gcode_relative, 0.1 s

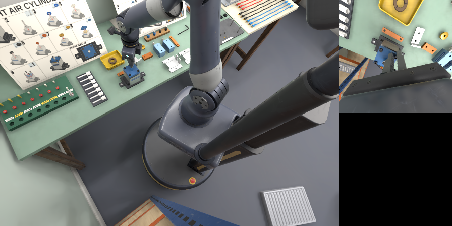R 431 -29 897, 0 1 -100, 38 -93 -1, 12. Base. Camera 75 399 1608, 10 -40 -91, -85 -51 13

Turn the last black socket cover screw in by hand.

G91 G1 X-7.6 Y-2.4 Z-0.8
